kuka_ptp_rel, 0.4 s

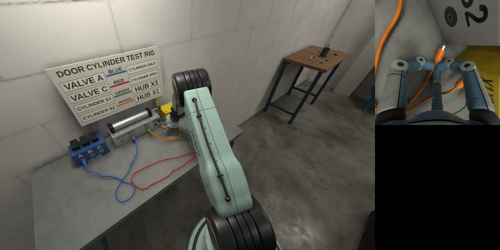R joints 38 50 89 -112 -18 152, 558 -370 6, 51 -10 -85, 25 -93 26, 3, tips 0 -15 133, 6 3 135, -6 2 135. Torso joints 305. Base. Camera 19 143 704, 44 -59 -68, -80 -59 0

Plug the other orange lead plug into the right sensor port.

PTP_REL {A1 0.02, A2 -0.05, A3 0.07, A4 0.14, A5 -0.01, A6 -0.16}
GRIP(0.0)
SET_thumb({thumb_x 0.0, thumb_y 4.0, thumb_z -2.3})
SET_index({index_x -5.9, index_y -2.8, index_z -5.1})
SET_middle({middle_x 5.8, middle_y -3.4, middle_z -5.3})
